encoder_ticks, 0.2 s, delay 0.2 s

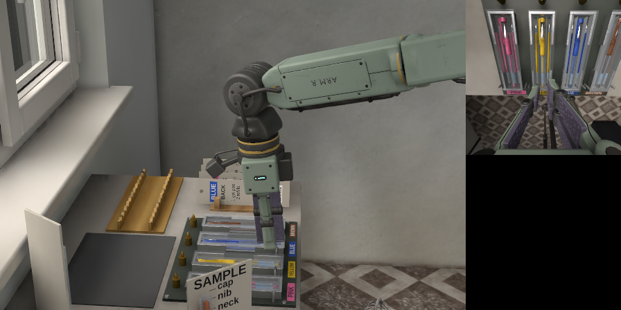R joints -92 103 105 108 79 79 -25, 560 305 59, -12 -2 -99, 21 -98 -1, 14. Torso joints 576. Base. Camera 314 1298 633, 27 -88 -39, -96 -30 0
998,3219,3238,3282,2950,2945,1767,14,576,0,0,2048

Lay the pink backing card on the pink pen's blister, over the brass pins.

1073,3270,3207,3344,2945,2956,1631,14,576,0,0,2048
